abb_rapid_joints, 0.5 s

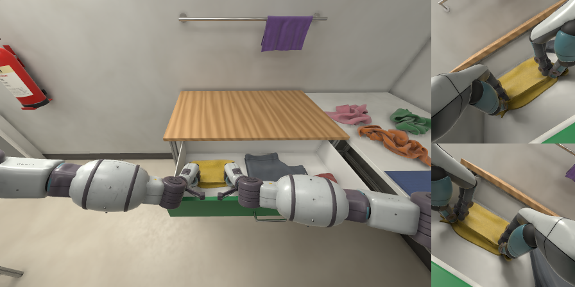R joints 85 45 -90 118 1 -64 88, 682 -59 31, 28 11 -96, 95 11 29, 0, tips 20 49 153, 29 65 156, 5 69 153. L joints 107 45 -116 119 2 -62 107, 679 96 29, 27 -9 -96, -96 8 -28, 0, tips 20 -49 153, 30 -67 155, 6 -64 154. Torso joints 381. Base. Head 0 42. Camera 235 0 672, 74 0 -67, 0 -100 0
T_ROB_R: MoveAbsJ [85.2,45.2,-89.7,117.5,1.1,-63.8,88.2], vmax, fine, tool0;
T_ROB_R: g_MoveTo 0.0;
T_ROB_R: Set_thumb [20.2,49.4,153.3];
T_ROB_R: Set_index [28.9,65.5,155.6];
T_ROB_R: Set_middle [5.2,69.4,152.7];
T_ROB_L: MoveAbsJ [107.0,45.4,-116.1,118.5,1.7,-62.5,107.2], vmax, fine, tool0;
T_ROB_L: g_MoveTo 0.0;
T_ROB_L: Set_thumb [20.3,-48.9,153.3];
T_ROB_L: Set_index [30.5,-66.6,155.4];
T_ROB_L: Set_middle [6.1,-63.9,153.6];
Set_torso [381.4];
Set_base [0.0,0.0,0.0];
Set_head [0.1,41.9];

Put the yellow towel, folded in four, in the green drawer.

T_ROB_R: MoveAbsJ [86.0,45.4,-89.6,118.0,2.3,-64.1,87.8], vmax, fine, tool0;
T_ROB_R: Set_thumb [25.0,82.4,138.5];
T_ROB_R: Set_index [28.6,40.6,144.5];
T_ROB_R: Set_middle [5.9,62.2,149.7];
T_ROB_L: MoveAbsJ [107.6,45.7,-115.7,119.1,2.9,-62.5,106.4], vmax, fine, tool0;
T_ROB_L: Set_thumb [25.3,-82.2,138.2];
T_ROB_L: Set_index [28.6,-43.3,144.6];
T_ROB_L: Set_middle [6.7,-54.3,148.5];
Set_base [-0.1,0.0,0.0];
Set_head [0.1,41.8];
